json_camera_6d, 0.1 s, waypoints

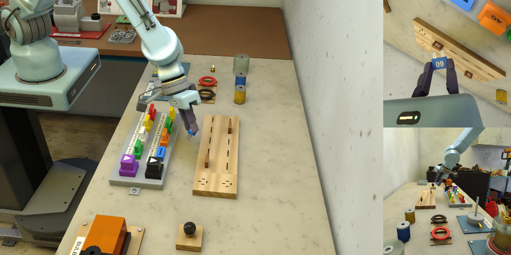R -7 -6 861, 31 92 26, -38 -13 91, 27. Camera 620, 0 -79 -61
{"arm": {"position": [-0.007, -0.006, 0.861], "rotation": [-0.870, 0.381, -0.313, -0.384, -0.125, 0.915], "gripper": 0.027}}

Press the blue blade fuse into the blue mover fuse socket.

{"arm": {"position": [-0.020, -0.004, 0.859], "rotation": [-0.873, 0.458, -0.168, -0.275, -0.177, 0.945], "gripper": 0.000}}
